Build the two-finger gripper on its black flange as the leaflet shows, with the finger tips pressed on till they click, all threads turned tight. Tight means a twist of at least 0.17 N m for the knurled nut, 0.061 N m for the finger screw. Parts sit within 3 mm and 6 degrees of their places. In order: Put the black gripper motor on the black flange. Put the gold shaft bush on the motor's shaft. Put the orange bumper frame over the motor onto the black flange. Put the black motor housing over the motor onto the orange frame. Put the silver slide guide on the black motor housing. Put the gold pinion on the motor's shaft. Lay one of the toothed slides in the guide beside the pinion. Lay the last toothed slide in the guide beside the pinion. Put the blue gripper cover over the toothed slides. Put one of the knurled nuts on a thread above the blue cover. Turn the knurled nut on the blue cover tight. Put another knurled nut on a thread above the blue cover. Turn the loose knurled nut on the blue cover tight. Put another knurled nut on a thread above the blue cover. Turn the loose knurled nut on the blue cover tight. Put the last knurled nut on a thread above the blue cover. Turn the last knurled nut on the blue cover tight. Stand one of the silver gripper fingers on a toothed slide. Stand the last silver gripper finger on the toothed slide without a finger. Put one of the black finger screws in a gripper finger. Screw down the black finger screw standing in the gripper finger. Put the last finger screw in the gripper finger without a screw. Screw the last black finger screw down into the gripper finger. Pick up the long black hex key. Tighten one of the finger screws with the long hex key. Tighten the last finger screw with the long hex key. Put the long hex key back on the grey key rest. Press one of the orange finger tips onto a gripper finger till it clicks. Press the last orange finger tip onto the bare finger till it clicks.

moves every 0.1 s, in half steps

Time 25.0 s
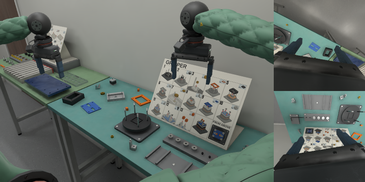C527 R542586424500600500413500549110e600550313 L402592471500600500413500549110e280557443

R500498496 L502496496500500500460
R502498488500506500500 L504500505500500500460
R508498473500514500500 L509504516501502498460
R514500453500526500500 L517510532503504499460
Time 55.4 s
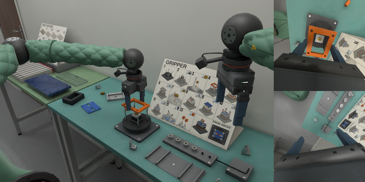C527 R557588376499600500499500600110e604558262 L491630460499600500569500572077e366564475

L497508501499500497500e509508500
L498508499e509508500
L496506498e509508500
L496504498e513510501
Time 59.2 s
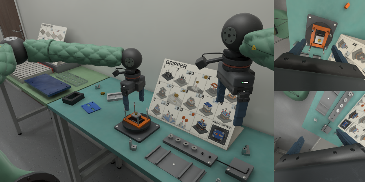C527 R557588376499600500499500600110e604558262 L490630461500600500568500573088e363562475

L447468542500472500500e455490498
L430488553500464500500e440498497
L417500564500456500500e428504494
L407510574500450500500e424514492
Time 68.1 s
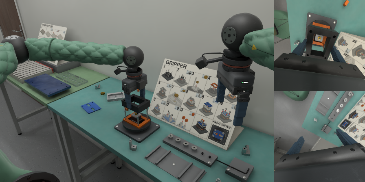C527 R557588376499600500499500600110e604558262 L492628460500600500570500572077e366562475

L495498502
hold
L496496500
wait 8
L497494496
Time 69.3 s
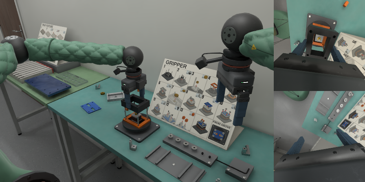C527 R557588376499600500499500600110e604558262 L491628460500600500569500572077e366562475

hold
hold
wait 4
L498502499
L499506497500502500500
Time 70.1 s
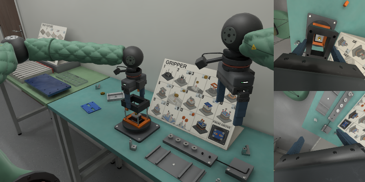C527 R557588376499600500499500600110e604558262 L492628460500600500569500572077e366562475

L498506499
L496504498
L496504498
L496504498
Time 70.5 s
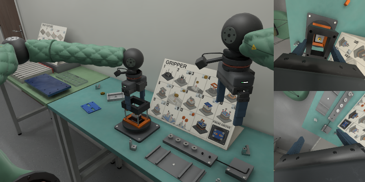C527 R557588376499600500499500600110e604558262 L492630460500600500570500571077e366563475

hold
hold
hold
L498510499
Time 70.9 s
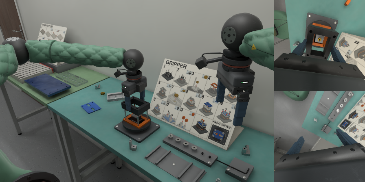C527 R557588376499600500499500600110e604558262 L492631460500600500570500571077e366564475

L498524499e513510501
L497530501e511516501
L497528501e511520501
L496530498
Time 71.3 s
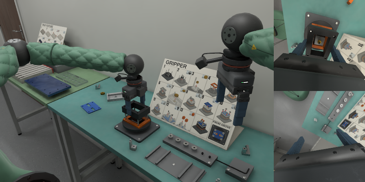C527 R557588376499600500499500600110e604558262 L492637460500600500570500571077e367566475

L496530498
L496528498
L498526499
L498518499
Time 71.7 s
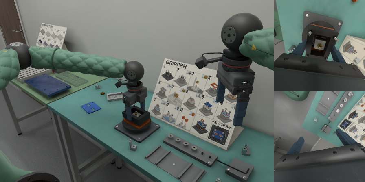C527 R557588376499600500499500600110e604558262 L492644460500600500570500571077e367570475

L498512499
hold
hold
L496500498500500500511
hold
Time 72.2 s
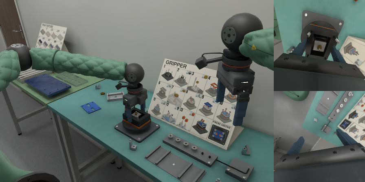C527 R557588376499600500499500600110e604558262 L492646460500600500570500571077e367571475

hold
hold
L497494501
L497486501
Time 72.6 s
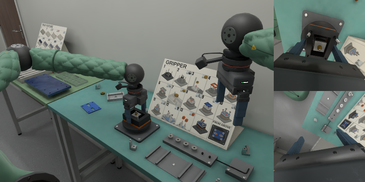C527 R557588376499600500499500600110e604558262 L492646460500600500570500571088e367571475

L498474499
L496460498
L496450498e510478499
L496438503e508470498
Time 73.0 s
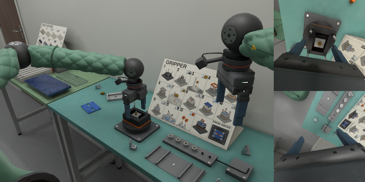C527 R557588376499600500499500600110e604558262 L491640460500600500570500571088e367567475

L496430507500498500500e504470497
L489442519500492500500e496482498
L482454536500486500510e489486499
L474476559500480500500
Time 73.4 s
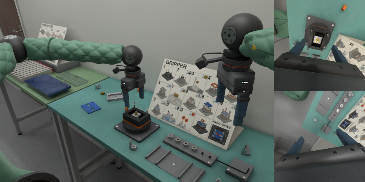C527 R557588376499600500499500600110e604558262 L491627463500600500567500574088e364561474

L467494576500474500500
L460510592500468500500
L455522606500464500500e472518501
L455528610500464500500e481520501
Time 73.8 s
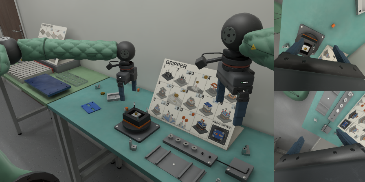C527 R557588376499600500499500600110e604558262 L482629484500600500547500588098e356563474

L454528612500462500500e486522501
L453528611501462498500e490520501
L454526612503462499500
L454526612503462499500
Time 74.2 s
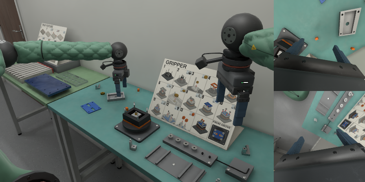C527 R557588376499600500499500600110e604558261 L473635508500600499521501598098e351566474

L456528608502462501500
L458530600500466500500
L464528585501470498500e517522502
L470524566503476499500e523514504
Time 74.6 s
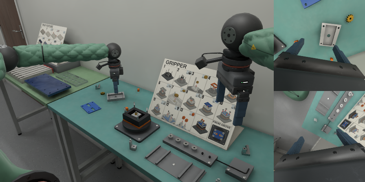C527 R557588376499600500499500600110e604558261 L464642530500600499495501600098e350571474

L478520552502482501500
L486514529502490501500
L491510516
L495504504501498498500
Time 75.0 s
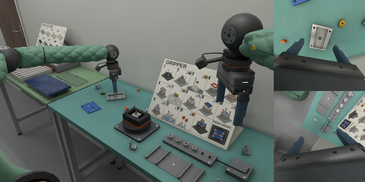C527 R557588376499600500499500600110e604558261 L461646537500600500486500599098e351572474

hold
hold
L498496499
hold
hold
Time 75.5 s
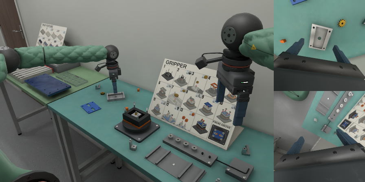C527 R557588376499600500499500600110e604558261 L461646538500600500485500599098e351573475

L498516499
L498538499
L497550501
L497550501
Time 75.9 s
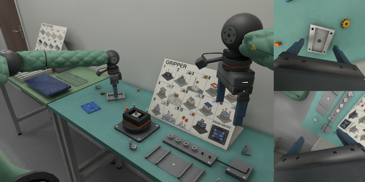C527 R557588376499600500499500600110e604558261 L461655538500600500485500599098e352576475

L498540499e524522502
L497530496
L496514498
hold
